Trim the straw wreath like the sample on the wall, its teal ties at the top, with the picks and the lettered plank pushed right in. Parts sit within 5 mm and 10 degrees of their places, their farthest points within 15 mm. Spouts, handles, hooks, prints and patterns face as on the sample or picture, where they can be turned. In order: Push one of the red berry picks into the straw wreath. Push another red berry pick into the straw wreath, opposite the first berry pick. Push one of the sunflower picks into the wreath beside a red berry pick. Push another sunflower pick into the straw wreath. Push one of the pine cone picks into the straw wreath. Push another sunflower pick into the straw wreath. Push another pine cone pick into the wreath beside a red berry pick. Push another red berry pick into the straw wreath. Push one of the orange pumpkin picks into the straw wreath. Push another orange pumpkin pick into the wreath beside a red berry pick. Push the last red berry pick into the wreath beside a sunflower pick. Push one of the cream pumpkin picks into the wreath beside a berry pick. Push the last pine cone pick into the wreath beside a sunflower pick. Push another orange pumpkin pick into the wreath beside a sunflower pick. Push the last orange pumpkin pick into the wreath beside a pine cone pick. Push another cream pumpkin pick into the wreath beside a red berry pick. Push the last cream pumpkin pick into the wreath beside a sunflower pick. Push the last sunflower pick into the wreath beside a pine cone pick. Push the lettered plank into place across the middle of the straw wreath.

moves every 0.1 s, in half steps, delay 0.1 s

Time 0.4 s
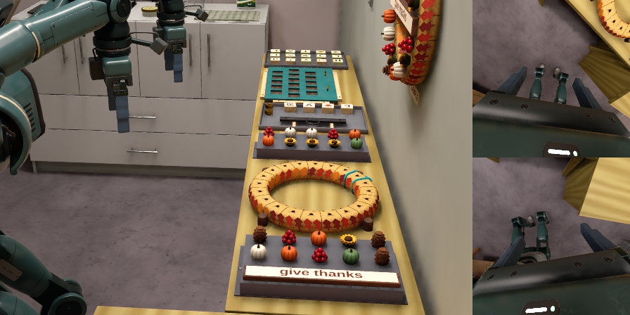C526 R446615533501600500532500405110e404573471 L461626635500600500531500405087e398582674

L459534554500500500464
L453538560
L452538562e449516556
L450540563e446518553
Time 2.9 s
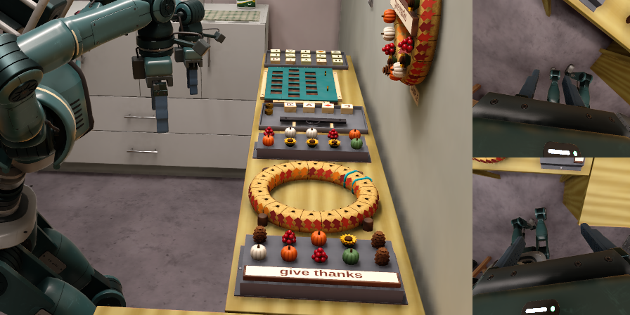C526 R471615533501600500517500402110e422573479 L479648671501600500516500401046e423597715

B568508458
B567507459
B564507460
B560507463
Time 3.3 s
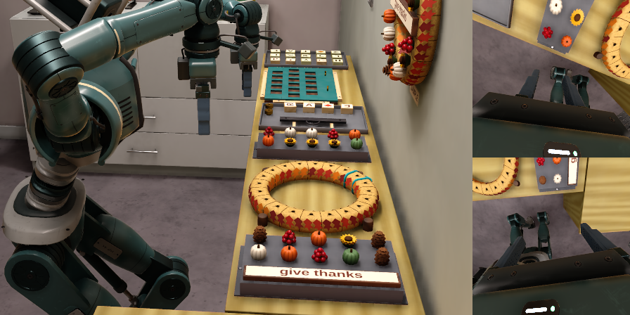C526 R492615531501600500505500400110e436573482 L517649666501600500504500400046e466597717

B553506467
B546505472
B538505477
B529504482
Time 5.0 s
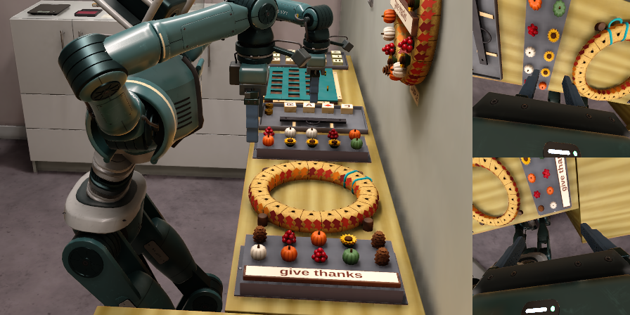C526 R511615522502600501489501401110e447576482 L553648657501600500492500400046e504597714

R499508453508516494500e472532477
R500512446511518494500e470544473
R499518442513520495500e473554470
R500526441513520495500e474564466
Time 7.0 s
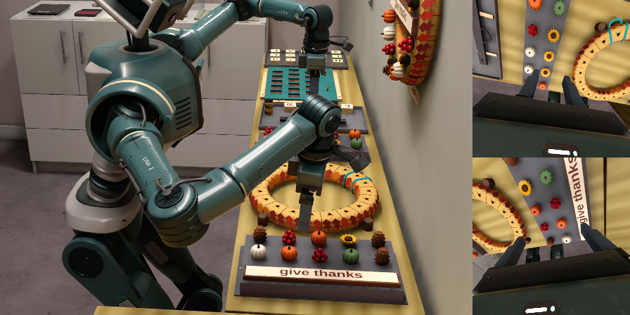C526 R539657522497598517482517403110e483631474 L553648657501600500492500400046e504597714

R529500540481486497500e551480527
R523498534481488497500e546478526
R518496527483492495500e536478522
R515496519487494496500e526488519
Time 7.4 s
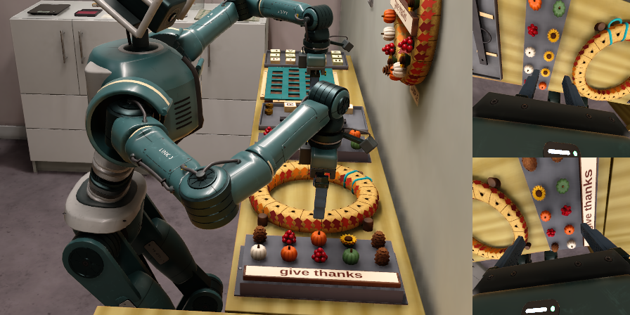C526 R544657529498600505490505401110e491628479 L553649657501600500492500400046e504597714

R510496512493496496500e516490512
R503502506e506492503
Re501498501 Le500508500
R500496500500500500500
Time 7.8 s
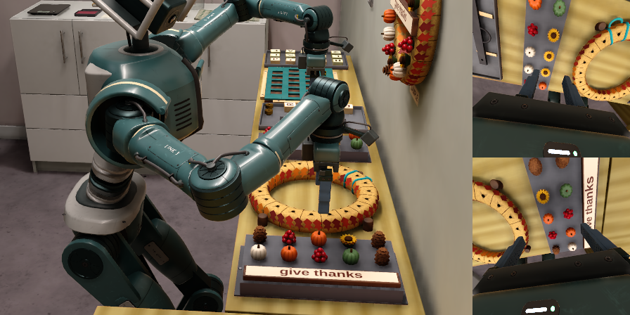C526 R546657531500600500492500400110e495626481 L553649657501600500492500400046e504598713

R500500500
hold
hold
R498508490500500500460e491492492
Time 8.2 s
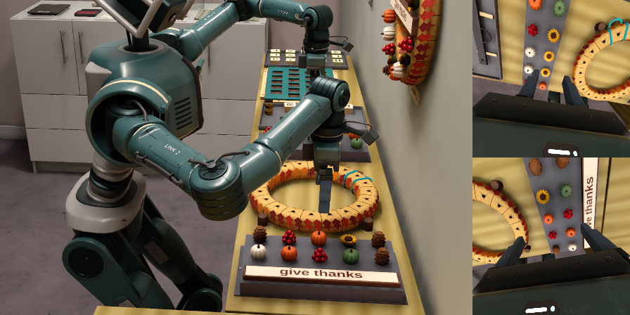C526 R546657531500600500493500400110e495625481 L553649657501600500492500400046e504597714

R498516479500500500460e479486484
R498526466500498500460
R498534460500498500460
R497546459500500500460
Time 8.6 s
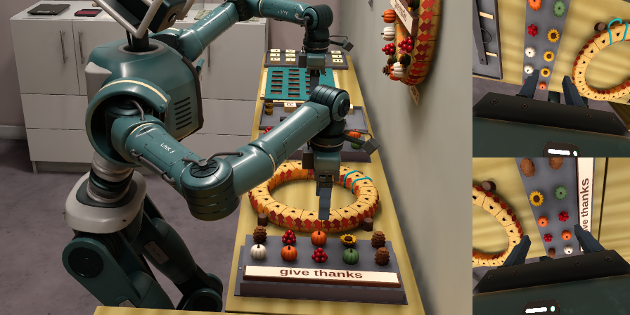C526 R545662524500600500493500400078e490625478 L553648657501600500492500400046e504597714

R497548465500500500468
R497542476
R499534486
R500520494
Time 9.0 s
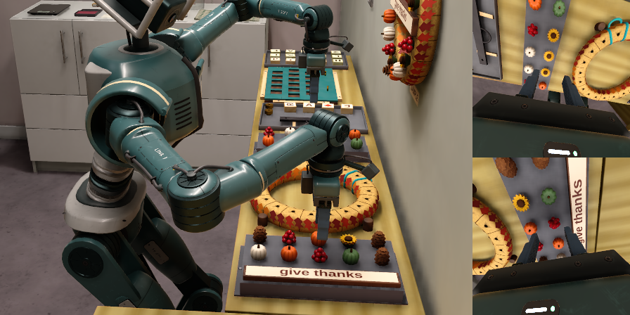C526 R544671519500600500494500400046e486628475 L553649657501600500492500400046e504597714

hold
hold
R500528494501502501500
R498554490501504501500
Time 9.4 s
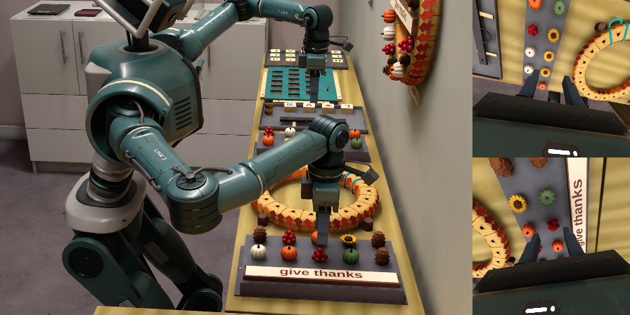C526 R545674518500600500493500400046e485629475 L553649657501600500492500400046e504597714

R497556492
R499540499
R500526500
R500518500
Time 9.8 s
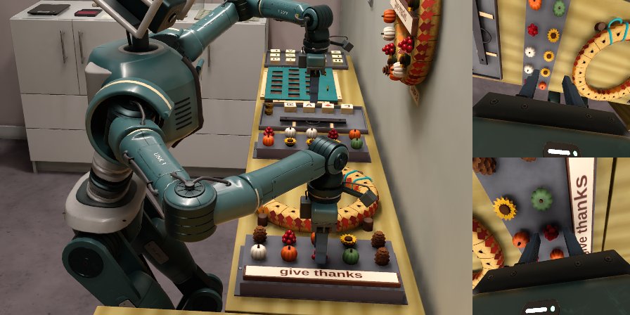C526 R544683517499600500492500400046e484632475 L553649657501600500492500400046e504597714

R500508500
hold
hold
R500500500501500499472
hold
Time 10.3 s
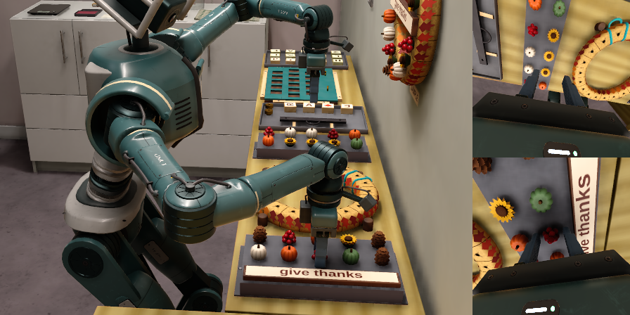C526 R544684517499600500492500400046e483632474 L553649657501600500492500400046e504597714

R500502500
hold
hold
hold
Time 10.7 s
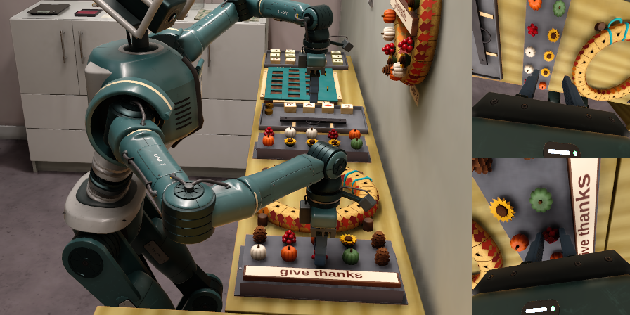C526 R544684517500600501492501400030e483632474 L553649657501600500492500400046e504597714

R500502500500500500490
hold
R500494500 L494502503
R500482500 L488506508
R500462500 L478510515
R500446500 L468516523
R503436506499500501500 L462520527
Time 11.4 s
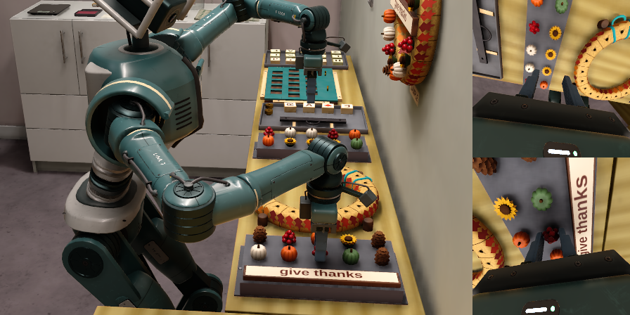C526 R544679517500600501492501400030e483630474 L550650659501600500492500400046e500600717

R505430518 L457522529
R509438538 L456524530
R514450562 L456526530
R519466580e560484541 L456526527
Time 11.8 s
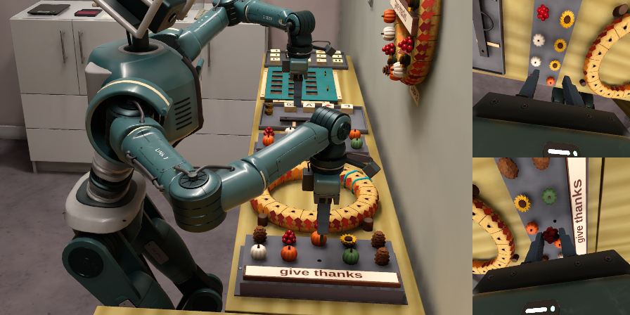C526 R545667521500600500492500400030e488627477 L542654665501600500492500400046e494604723

R521482587e560486544 L457528529
R521494590e557490550 L459532527e457532523
R521500590e553484551 L459534527e457530520
R520504588e549480553 L463532523e460526517
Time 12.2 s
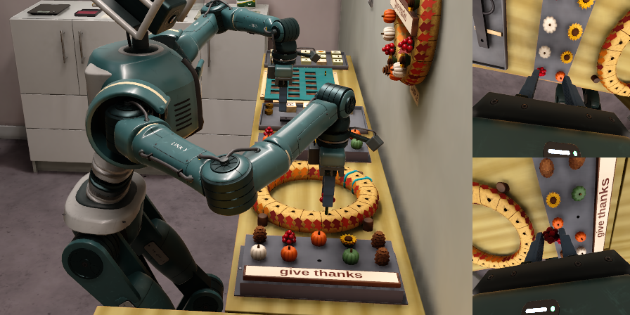C526 R551662542499600500492500400030e504623489 L532661672501600500492500400046e482612730

R517512583 L466538523e462534514
R515516570 L475536518e469528510
R511524550 L484532512e479516505
R507522528 L490522505
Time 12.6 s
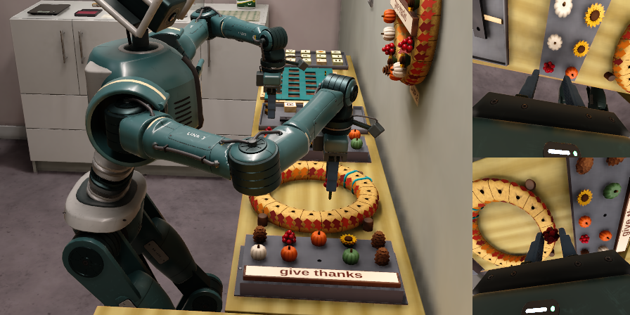C526 R554665558499600500492500400030e512623499 L526669676501600500492500400046e475618733

R503510511
L500502500
hold
hold
R501528499 L503522500500498500500
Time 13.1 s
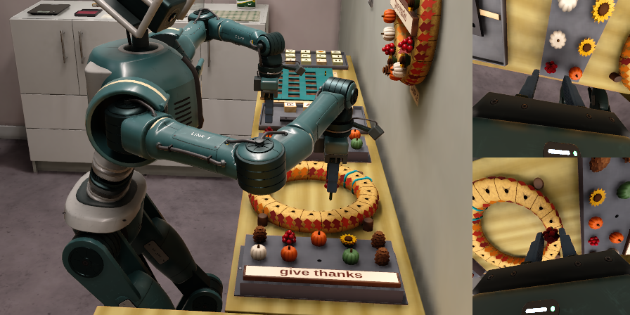C526 R555667560499600501492500400030e513624500 L525671676501600500492500400046e475618733

R503556497501500499500 L503544500
R501558499 L501548501
R500542500 L500538500
R499536501499500499500 L500528500
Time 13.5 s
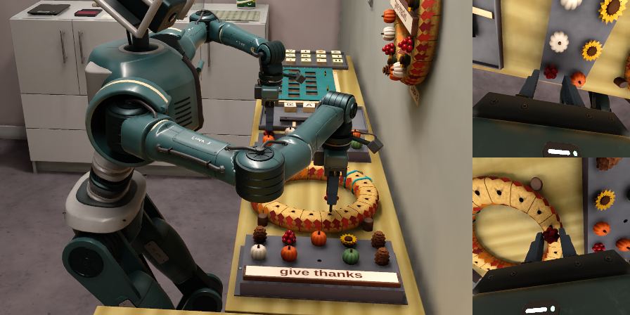C526 R555676560500600501492501400030e512629499 L526679677501600500493500400046e476619733

R500536500 L500522500
R501536499 L500516500
R501532499
R501522499 L500502500
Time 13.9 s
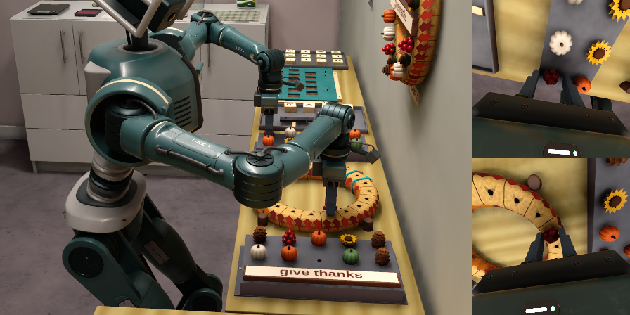C526 R555681560500600500492500400030e512631500 L525683677501600500493500400046e476620733

hold
R501512499 L503502500
hold
hold
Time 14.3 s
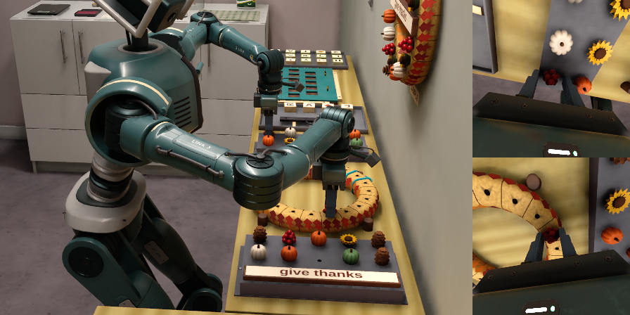C526 R555683560500600501492501400030e512631500 L525684677501600500493500400046e476620733

R501516499
R501520499
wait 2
R501512499 L503502500500500500472
R501502499500500500516 L503502500500500500460
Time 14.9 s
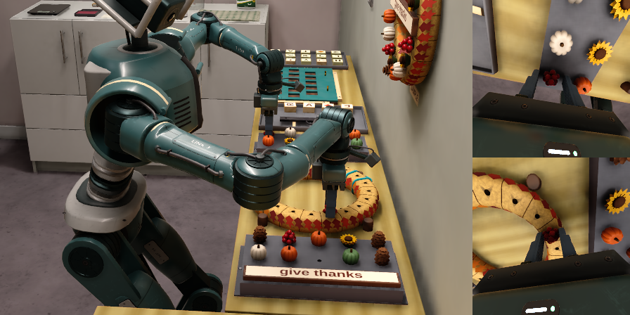C526 R555683560500600501492501400030e512631500 L525684677501600500493500400046e476620733

R501500499 L500502500501500501460
L500500500501500501467
L500500500500500500500
R500496500 L500498500
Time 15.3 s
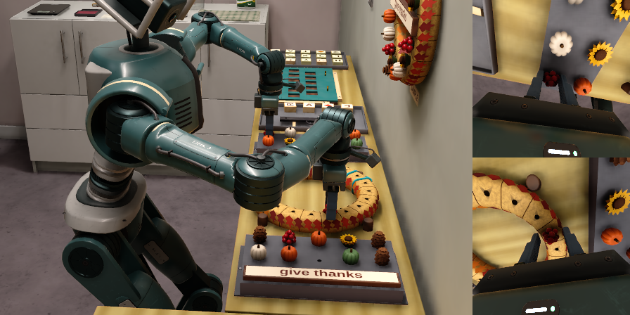C526 R555683560500600501492501400046e512631499 L526684677501600501493501400030e476620733

R500482500 L500486500
R500464500 L500472500
R500444500 L500454500
R500434497 L501442496
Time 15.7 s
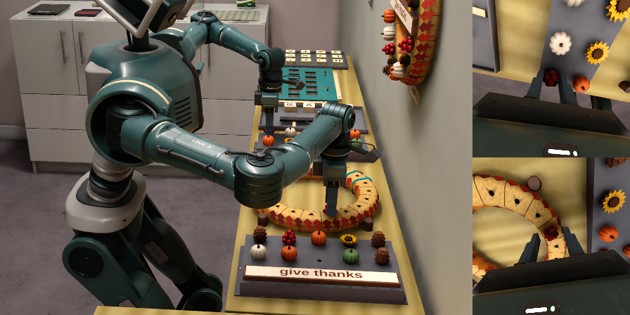C526 R555678560500600501492501400046e512628499 L526680677501600501493501400030e475619733

R502440486 L508432483
R506454473499500501500 L514430467
R511470456 L524442438
R513482444 L532460415
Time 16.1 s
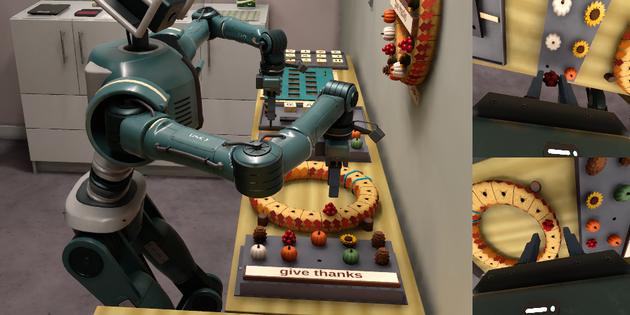C526 R556666557500600500492500400046e512624498 L527667673501600501493501400030e479615731

R514492437 L537478403e594440445
R514498437 L539490401e592442432
R516506438 L538498402
R514512440 L538502402
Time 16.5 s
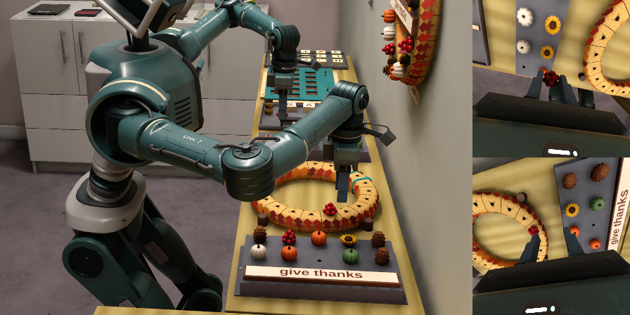C526 R559664543500600500492500400046e506623491 L535661651500600501493501400030e504600715

R512522446 L538508405
R509530454 L534514412
R507534471 L525522434e547494437
R502530489 L516526455
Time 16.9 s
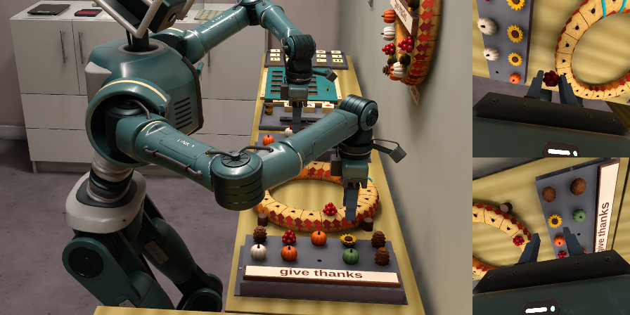C526 R561669532500600500492500400046e502626487 L542663631500600501493501400030e517598699

R500518497500500500500 L508518480
R500506500 L503506494
hold
hold
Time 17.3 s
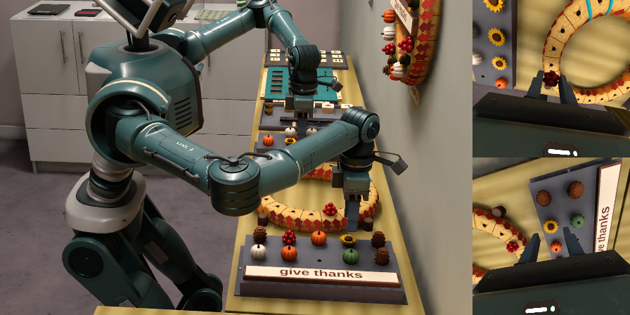C526 R561672531500600500492500400046e502627487 L544666627501600500493500400030e519598697

R500522500 L500528500
R500544500 L500554500
R500548500 L500556500
R500538500 L501542501
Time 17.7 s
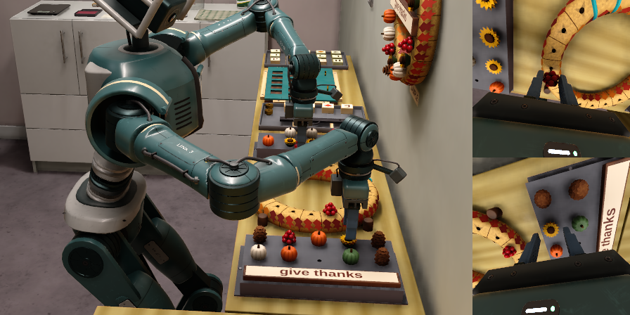C526 R561679531500600500492500400046e501630487 L544674627500600500493500400030e521602696

R500528500 L499536501
R500522500 L499536501
R500514500 L499538501e506510497
R501510501 L499536501
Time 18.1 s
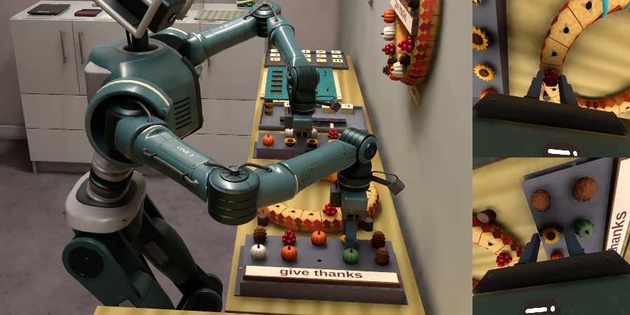C526 R561684531500600500492500400046e501631487 L544681627501600500493500400030e522605696

L499524501
hold
hold
R501502499500500500472 L500508503
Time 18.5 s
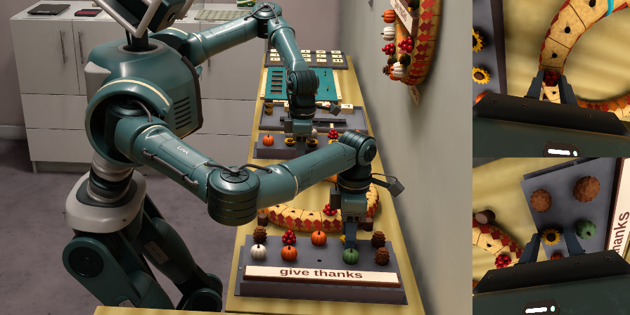C526 R561685531500600500492500400046e501632487 L544682627501600500493500400030e522605695

R501502499500500500460 L501504501500500500516
R500500500500500500460 L501502501
hold
R500500500
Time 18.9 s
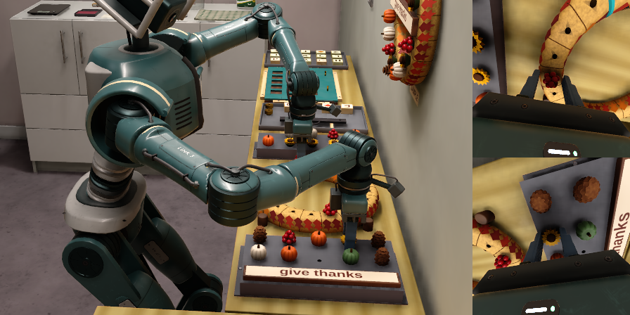C526 R561685531500600500492500400033e501632487 L544683627501600500493500400046e522605695

R500498500 L500496500
R500488500 L500482500
R500472500 L500464500
R500454500 L500442500
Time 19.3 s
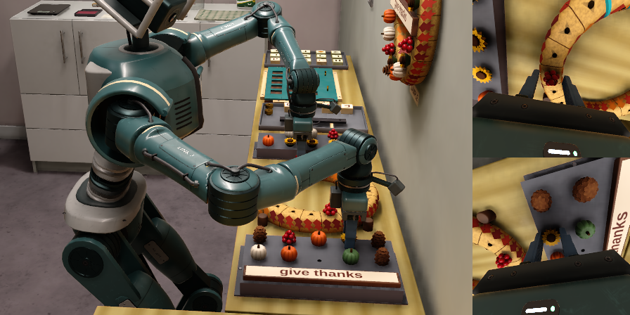C526 R561683531500600500492500400033e501631487 L544680627501600500493500400046e522605696

R499440501 L500432503
R495432509 L498436520
R488432519 L495448541e466480537
R476442541 L490464564e456490552
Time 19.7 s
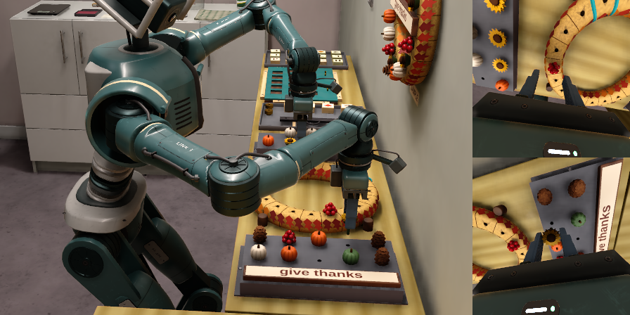C526 R560668533501600500492501400033e502625487 L543665631501600500493500400046e517599701

R466456561 L489482580e448506563
R457474574e518484519 L488496587e443518565
R454492577e519488520 L488506587e442526564
R455504576 L489516580e446528553
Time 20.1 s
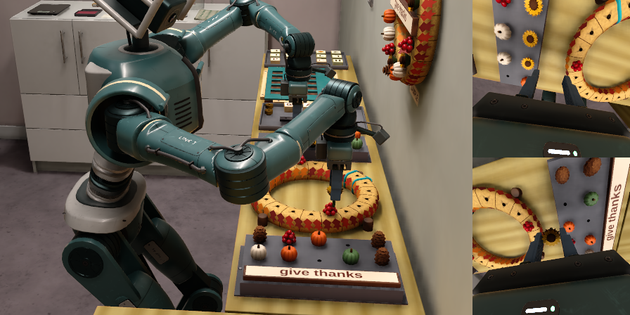C526 R552662548500600500492500400033e506622491 L541663649501600500493500400046e505602715

R459512568 L490528570
R470522551 L494536548
R480526533 L496536526
R491520516 L498524509
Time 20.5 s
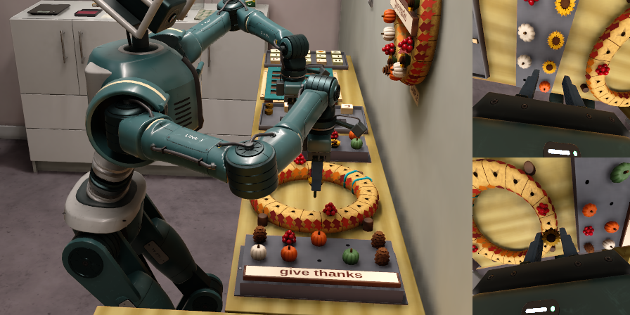C526 R545665559500600500492500400033e509623495 L540669660501600500493500400046e498606721

hold
hold
hold
R501528499 L501522499
R501554499 L501544499
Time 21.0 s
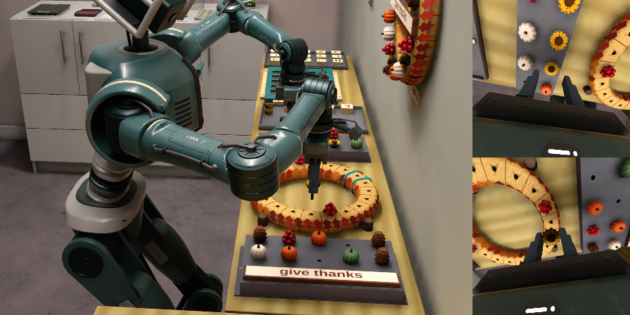C526 R545667560500600501492501400033e510625495 L540672660501600500493500400046e498608722

R501556499 L503548500
R500542500 L500538500
R499536501 L499526501
R500536500 L500520500
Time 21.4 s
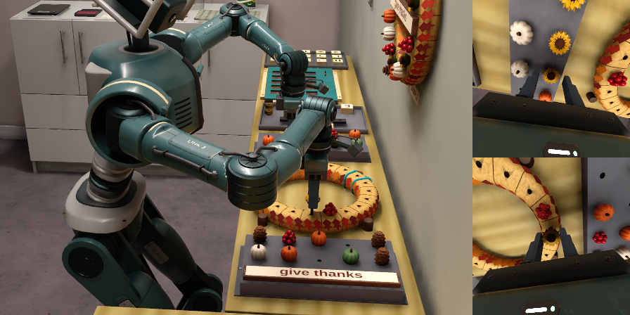C526 R545677560500600500492500400033e509629495 L540680660501600500493500400046e499611722

R500538500 L500514500
R500536500 L501510499
R500526500
hold
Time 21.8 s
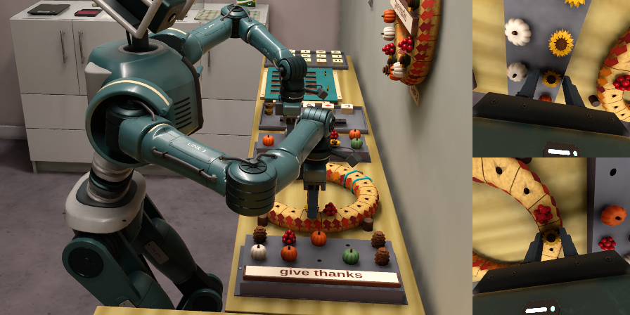C526 R545683560500600501492501400033e509632495 L540684660501600500493500400046e500612721

hold
R501508499 L501502501501500501472
R501502499500500500513 L501502501501500501460
L501502499499500501460
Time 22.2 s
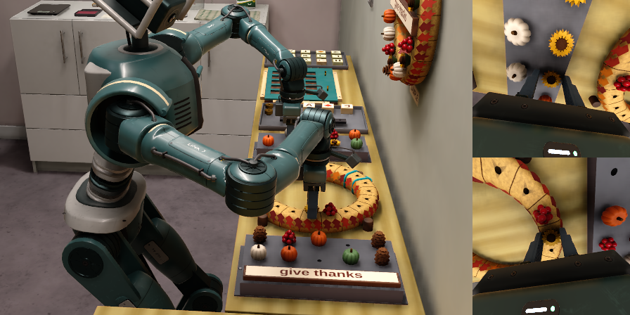C526 R545683560500600500492500400035e509632495 L540684660501600501493501400038e500612721

R500500500 L501500499499500501462
L500500500500500500500
R500494500 L500498500
R500482500 L500486500e499488499
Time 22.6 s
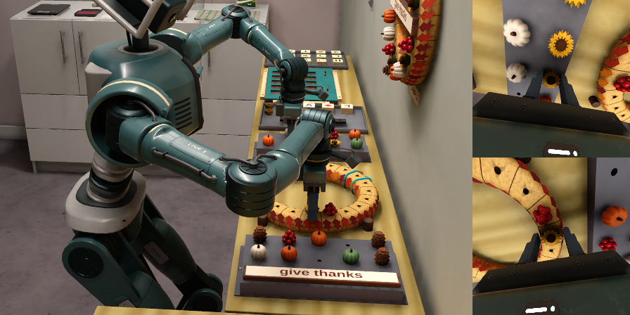C526 R545683560500600500492501400046e509632495 L540684660500600501493501400033e500612721

R500464500 L500472500
R500444500 L500454500
R501434496 L500442497
R512440484500500497500 L495434482
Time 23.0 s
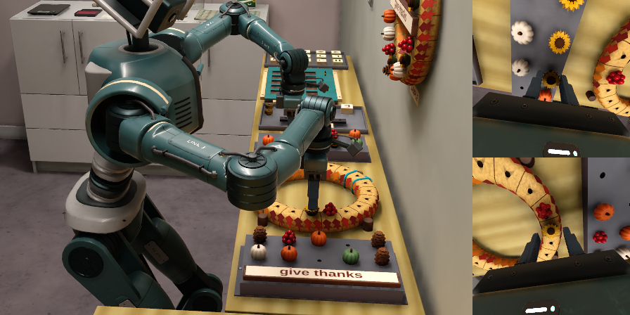C526 R545672560501600501492501400046e509627495 L540675660501600500493500400033e498609722

R523454466498500493500 L488434459
R533470452499500489500 L480446433e532458465
R541480440499500489500 L473462413
R545490436499500489500 L469476404
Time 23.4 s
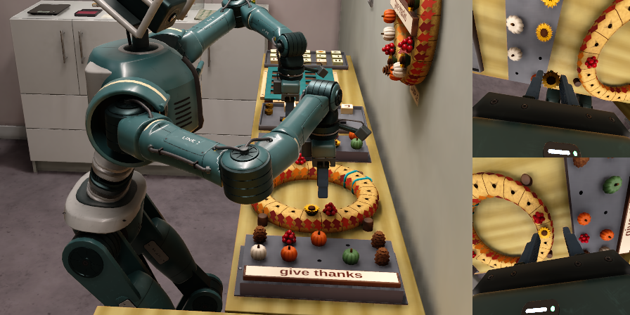C526 R551665550507600500492501400046e505624491 L536663647501600501493501400033e505601715

R545494438499500489500 L470486402
R545496438499500489500 L469494401e553466424
R545498436499500489500 L468498398e551466417
R545500436498500487500 L468498398e548472411
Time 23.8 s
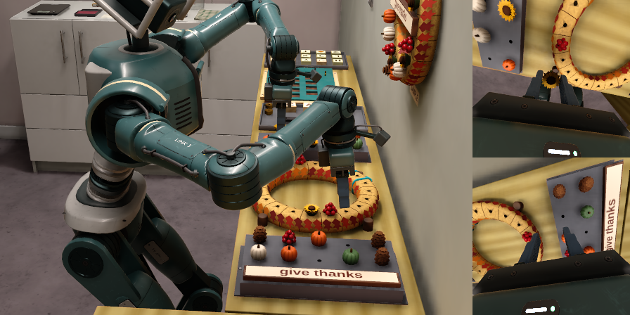C526 R561664536515599500492501400046e500624486 L529661626501600501493501400033e516593698

R544502437498500487500 L470500399e543478409
R544508437499502489500 L469504401e537482403
R544512437499502489500 L469506401e531486401
R543518441499500489500 L470508405
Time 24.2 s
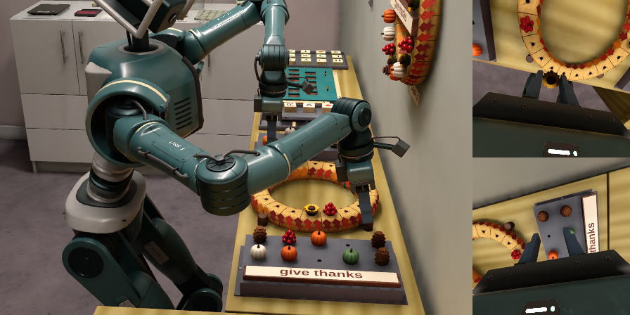C526 R570665523524597499491501400046e496625482 L521662604500600501493501400033e524589677

R537524450499500489500 L473512413
R525530466499500489500 L478518432
R512530481 L487522452
R504518493498500496500 L493516478
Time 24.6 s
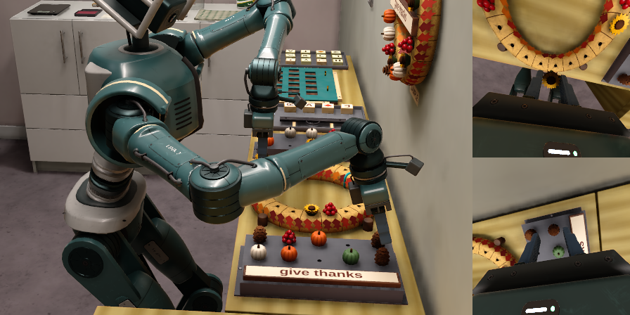C526 R575671514530595498492501400046e494627480 L516665589500600501493501400033e527590661

L498506493
hold
R500500500
R500504500 L500504500
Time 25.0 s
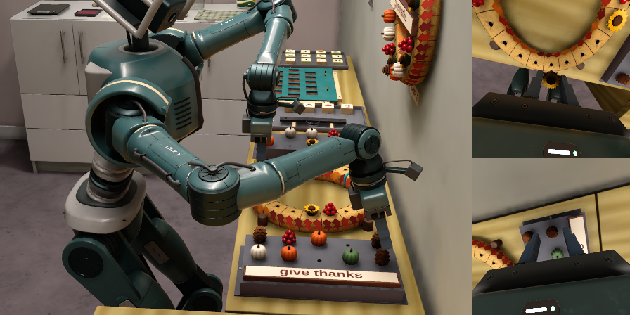C526 R576672514531595498492500400046e494628480 L516666588500600500493500400033e527591659

R500522500 L500528500
R500542500 L500552500e509518490
R500546500 L500554500e508516488
R500538500 L500542500e507516490
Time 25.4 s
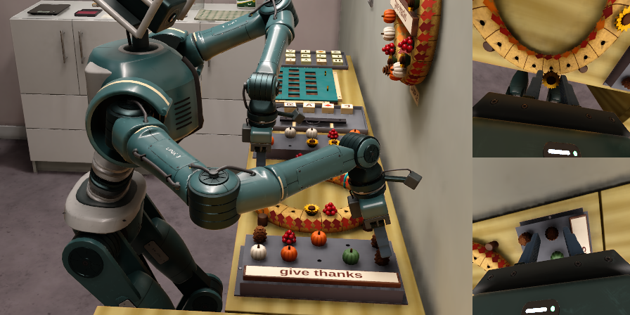C526 R576678514531595497491500400046e493629480 L516673588500600500493501400033e528593658

R499528501 L499536501
R500520500 L499534501499500499500
R500514500 L500538500
R500510500 L500536500
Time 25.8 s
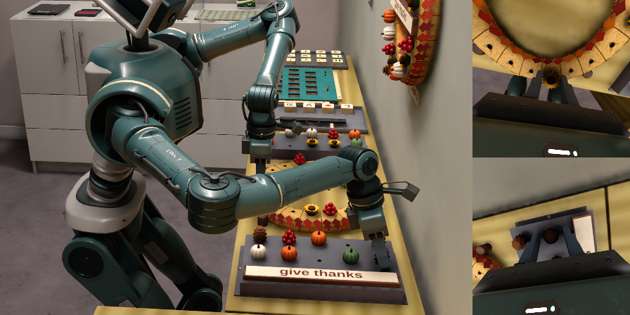C526 R576683514531595497492500400046e493632480 L516681588501600500492500400033e530597656

L500524500
hold
hold
R503502500501500501472 L500508500
R503502500501500501460 L500502500500500500513
